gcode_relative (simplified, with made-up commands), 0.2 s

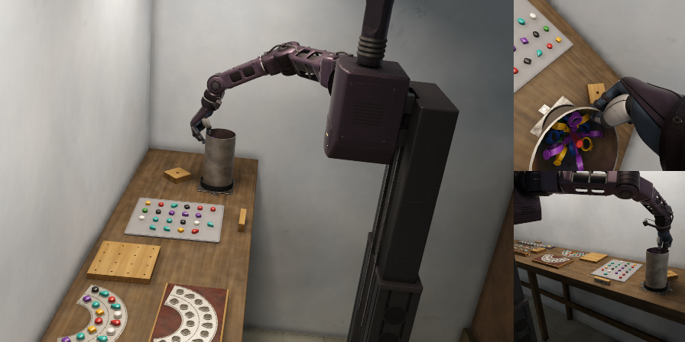R 480 -483 1021, -34 -3 -94, 94 2 -34, 1, tips 13 31 104, 20 44 106, 5 46 105, -9 36 47, -18 35 43. Base. Camera 267 1353 1740, 1 -91 -41, -99 -6 10

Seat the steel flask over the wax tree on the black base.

G91 G1 X0.3 Y0.0 Z-0.2 A0.0 B0.0 C0.0 S26.7
M100 (thumb) 0.1 -14.0 0.2
M100 (index) 0.0 11.7 -1.6
M100 (middle) -0.4 10.2 0.1
M100 (ring) 0.3 -0.4 4.2
M100 (little) 0.7 -2.0 3.1
